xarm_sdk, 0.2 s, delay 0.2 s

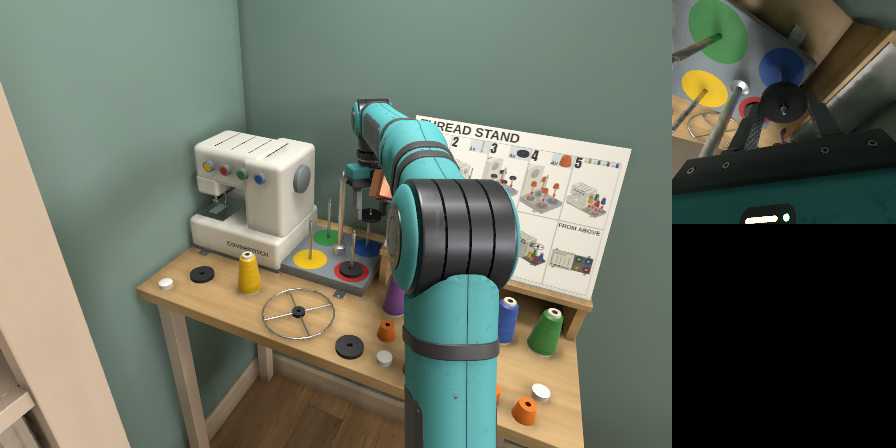R 421 -728 136, -10 10 -99, -71 -70 0, 54. Base. Camera 164 133 632, 32 -80 -51, -92 -39 4
arm.set_servo_cartesian([420.9, -728.2, 135.7, 179.8, 8.1, -45.2])
arm.set_gripper_position(420)
base.move(0.0, 0.0, 0.0)

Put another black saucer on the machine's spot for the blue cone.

arm.set_servo_cartesian([420.6, -727.9, 74.5, 179.8, 8.1, -45.2])
arm.set_gripper_position(374)
base.move(0.2, 0.1, 0.0)
